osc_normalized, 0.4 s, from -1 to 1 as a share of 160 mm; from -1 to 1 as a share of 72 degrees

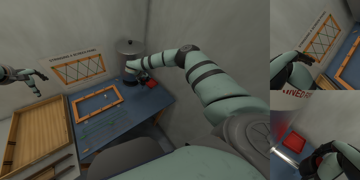R 536 -238 157, 0 0 -100, 9 -100 0, 49, tips 13 8 105, 20 70 106, 6 70 105. L 469 292 356, 0 0 -100, -100 0 0, 81, tips 13 10 103, 18 -89 104, 3 -90 105. Head -17 49. Camera 93 -22 669, 59 -20 -78, -30 -95 2

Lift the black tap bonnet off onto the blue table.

[-0.005, -0.002, -0.002, 0.000, 0.000, 0.000, 0.10, 0.001, 0.041, 0.000, 0.000, -0.041, 0.000, 0.000, -0.045, 0.001, -0.001, 0.000, 0.000, 0.000, 0.000, 0.000, -1.00, 0.000, 0.000, 0.000, 0.000, 0.000, 0.000, 0.000, 0.000, 0.000, 0.000, 0.000]
